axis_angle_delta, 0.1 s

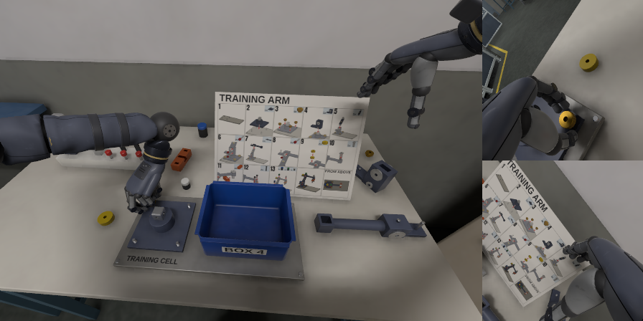R 491 -260 331, 0 0 -100, 94 34 0, 96, tips 15 -12 123, 21 106 124, 4 106 125, -13 107 122, -28 104 102. L 454 273 43, 0 0 -100, 85 -53 0, 35, tips 15 -21 124, 23 -71 125, 6 -72 125, -10 -40 63, -21 -39 58. Base. Head 2 44. Camera 132 3 525, 71 3 -70, 4 -100 0

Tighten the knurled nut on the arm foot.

right position: 0.0 0.0 0.0; thumb: 0.0 0.0 0.0; index: 0.0 0.0 0.0; middle: 0.0 0.0 0.0; ring: 0.0 0.0 0.0; little: 0.0 0.0 0.0
left position: 0.0 0.1 0.6; rotation: 0.00 0.00 1.00 14.5; gripper: 3.5; thumb: 0.0 0.1 0.0; index: 0.0 0.0 0.0; middle: 0.0 0.0 0.0; ring: 0.0 0.0 0.1; little: 0.0 0.0 0.1
base: 0.0 0.0 0.0
